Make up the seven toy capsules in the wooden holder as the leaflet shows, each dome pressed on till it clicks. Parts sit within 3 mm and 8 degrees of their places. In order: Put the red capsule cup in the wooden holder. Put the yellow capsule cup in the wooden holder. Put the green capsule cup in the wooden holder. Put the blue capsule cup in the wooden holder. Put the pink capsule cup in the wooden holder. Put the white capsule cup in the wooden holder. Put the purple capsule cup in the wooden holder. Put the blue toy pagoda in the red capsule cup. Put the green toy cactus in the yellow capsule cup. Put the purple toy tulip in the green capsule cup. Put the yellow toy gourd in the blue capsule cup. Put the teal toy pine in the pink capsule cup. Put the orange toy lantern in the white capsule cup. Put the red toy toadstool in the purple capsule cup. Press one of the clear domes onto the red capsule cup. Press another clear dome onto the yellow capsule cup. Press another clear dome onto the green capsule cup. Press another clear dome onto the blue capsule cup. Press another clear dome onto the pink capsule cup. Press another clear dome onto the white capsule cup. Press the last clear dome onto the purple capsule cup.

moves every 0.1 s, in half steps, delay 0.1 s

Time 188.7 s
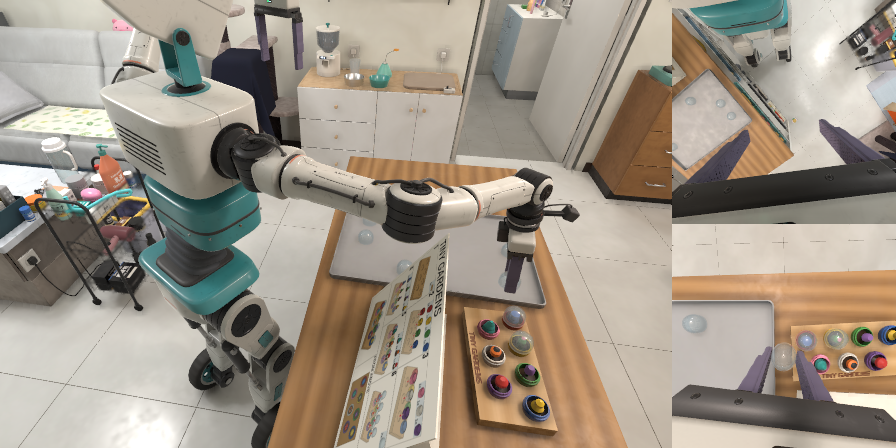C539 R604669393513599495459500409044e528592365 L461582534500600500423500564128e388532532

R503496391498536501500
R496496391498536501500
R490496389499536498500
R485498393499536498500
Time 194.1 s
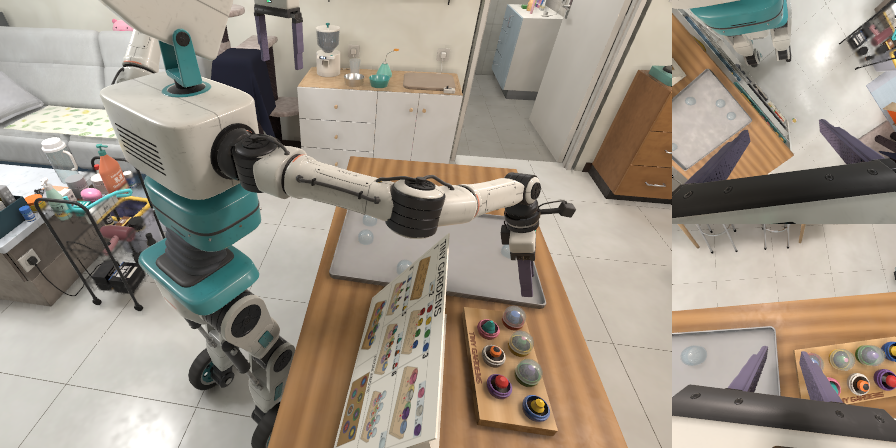C539 R617672406533593487464499407059e533593374 L461582533500600500423500564128e388532531

R533504603499472487500e523496554 Le498500501
R531506604497472488500e519496559
R532504605499470487500e519500559
R530506605500470488500
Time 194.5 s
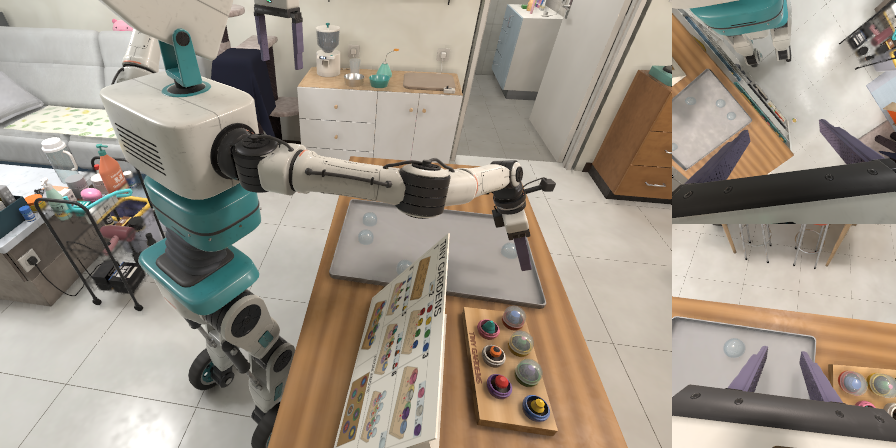C539 R624673429544589493486500401059e538592387 L461582534500600500423500564128e388532532

R530506602500470488500
R528514594500474488500
R523522580501478490500
R514530551502486492500
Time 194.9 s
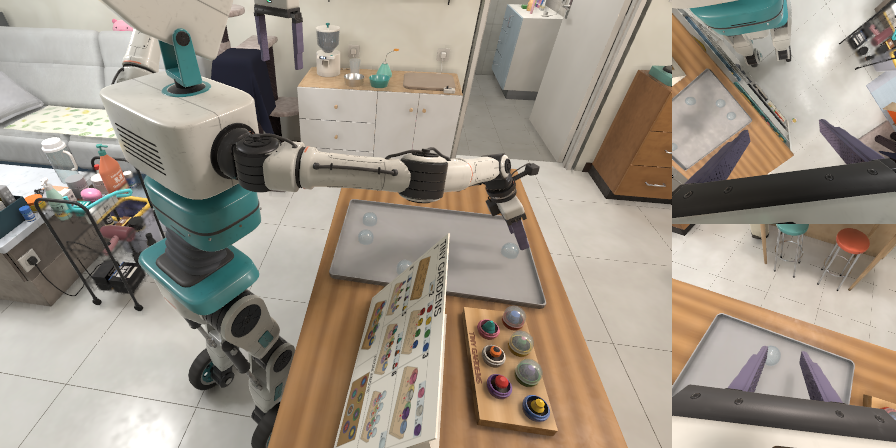C539 R629676449551586503506500400059e540596401 L461582534500600500423500564128e388532532

R506532520502494496500
R502522503
hold
hold
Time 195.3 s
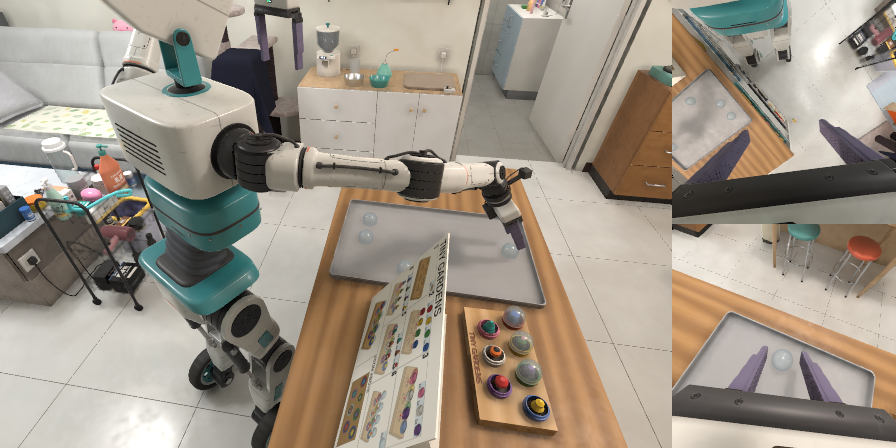C539 R630681452552585505508500400059e540598404 L461582533500600500423500564128e388532532

hold
hold
R502516499
R503532501
R501544502
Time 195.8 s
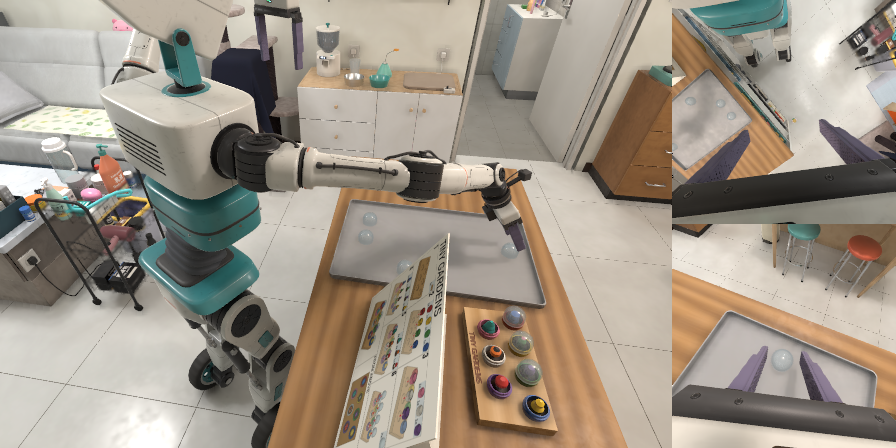C539 R630684452552585505508500400059e540600405 L461582533500600500423500564128e388532532

R500546500499500498500
R499538498
R500524500
R500510500
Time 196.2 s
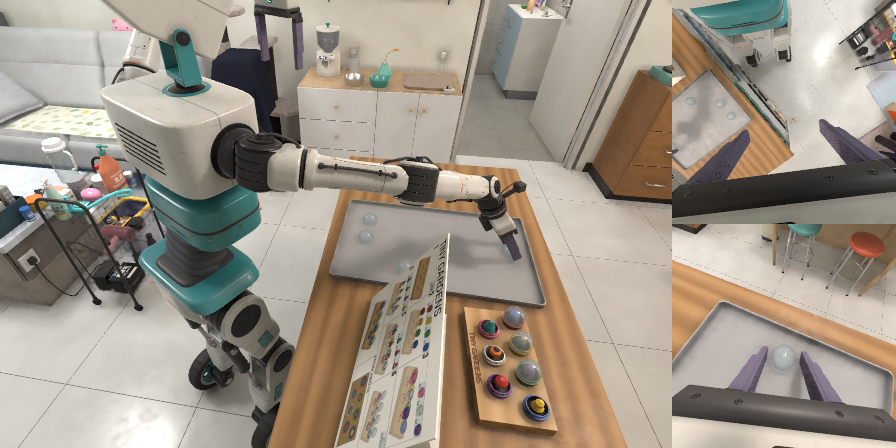C539 R630692452553585504508500400059e539604408 L461582533500600500423500564128e388532532

hold
hold
R500500500500500500475
hold
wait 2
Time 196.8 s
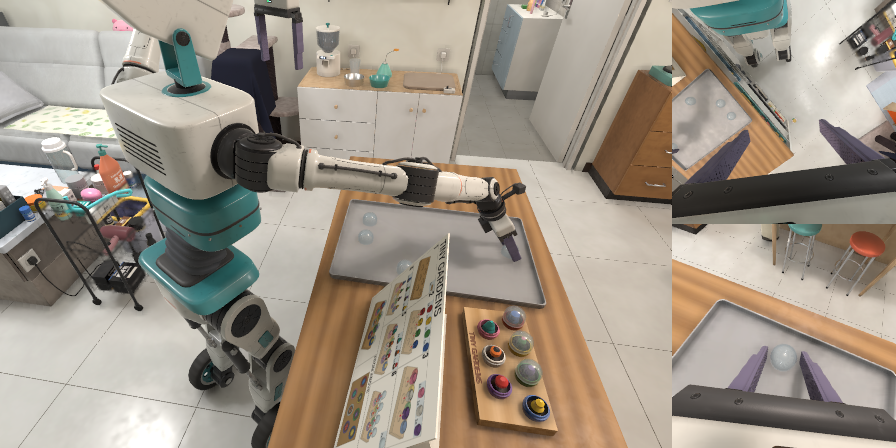C539 R630693452553585504508500400059e539605408 L461582533500600500423500564128e388532532

hold
hold
hold
hold
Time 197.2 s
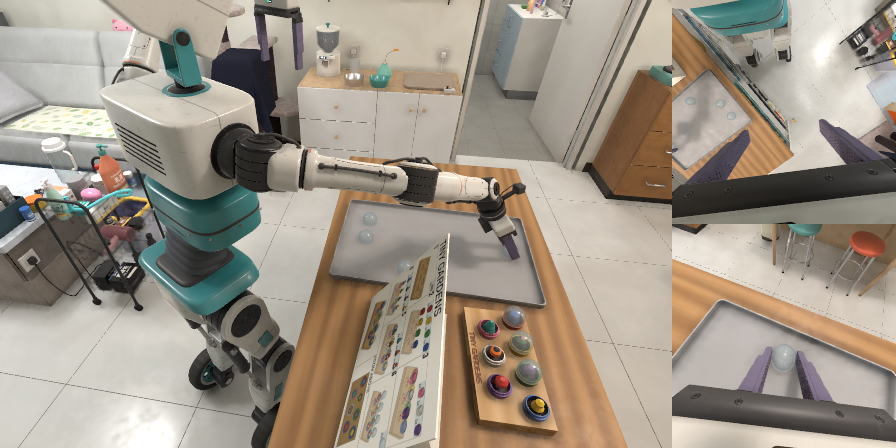C539 R630693452553585504508500400044e539605408 L461582533500600500423500564128e388532532

R500484500
R500464500
R500438500
R498420494
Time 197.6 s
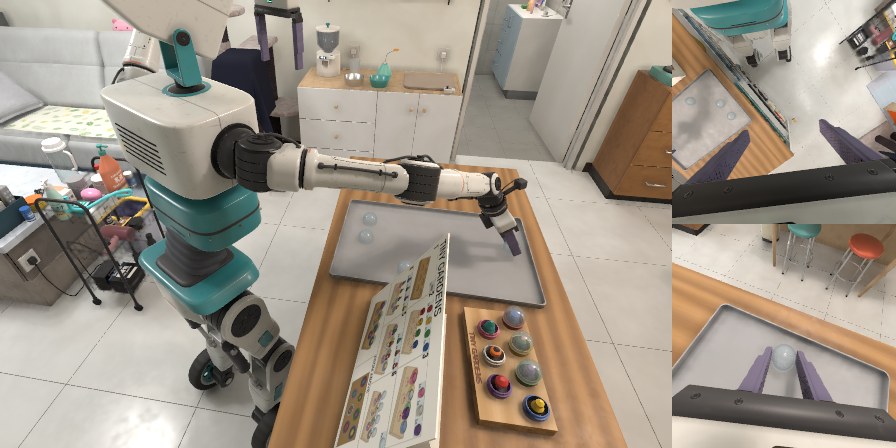C539 R630685452553584504508500400044e540601405 L461582533500600500423500564128e388532532

R492418472501510502500
R486430442501520502500
R480458418500528500500e492470436
R475484402498534501500
